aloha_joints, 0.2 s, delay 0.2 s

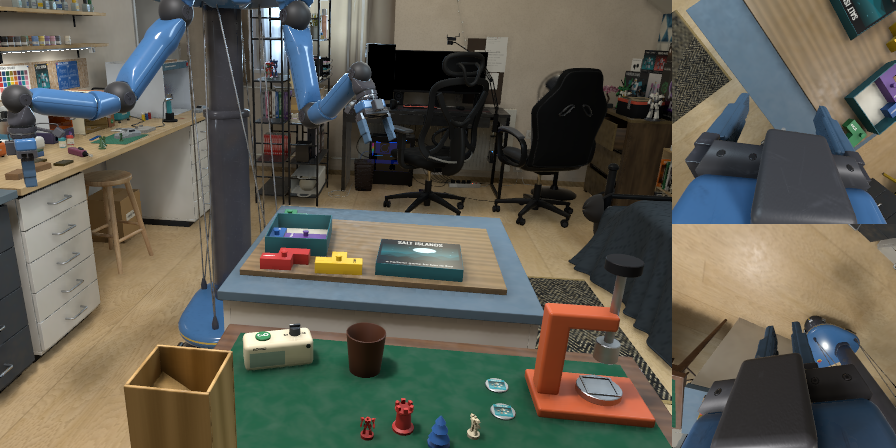R joints 59 39 62 0 -100 27, 380 -708 181, 0 -1 -100, -100 -8 0, 24. L joints 10 11 117 0 -99 0, 563 304 268, 49 9 -87, 18 -98 0, 94. Torso joints 776. Base. Camera 2093 -647 592, -84 44 -33, 46 89 2
[0.179, 0.200, 2.046, 0.001, -1.723, 0.005, 1.00, 1.024, 0.682, 1.075, 0.000, -1.750, 0.465, 0.25, 0.776, 0.000, 0.000, 0.000]

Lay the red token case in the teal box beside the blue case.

[0.178, 0.202, 2.043, 0.000, -1.722, 0.005, 1.00, 1.023, 0.684, 1.070, -0.001, -1.748, 0.466, 0.25, 0.776, 0.039, -0.086, 0.110]
